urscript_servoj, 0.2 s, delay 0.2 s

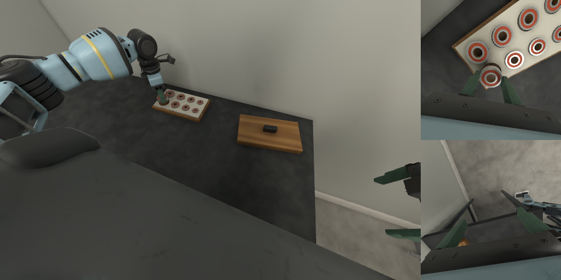R joints 147 71 -118 128 -84 84 -36, 395 -329 909, -2 0 -100, -100 0 2, 110. L joints 106 56 -78 79 83 -89 -20, 571 424 836, 0 0 -100, -67 -74 0, 46. Torso joints 369. Base. Head 23 57. Camera 192 27 1257, 50 21 -84, 39 -92 0
servoj([2.5700, 1.2408, -2.0565, 2.2283, -1.4579, 1.4677, -0.6261]) # right
rq_move(0) # right
servoj([1.8488, 0.9825, -1.3682, 1.3800, 1.4424, -1.5448, -0.3548]) # left
rq_move(148) # left
set_torso([0.369])
set_base([0.000, 0.000, 0.0000])
set_head([0.3998, 0.9988])

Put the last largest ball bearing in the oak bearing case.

servoj([1.8414, 0.9766, -1.3691, 1.3772, 1.4382, -1.5364, -0.3514]) # left
rq_move(159) # left
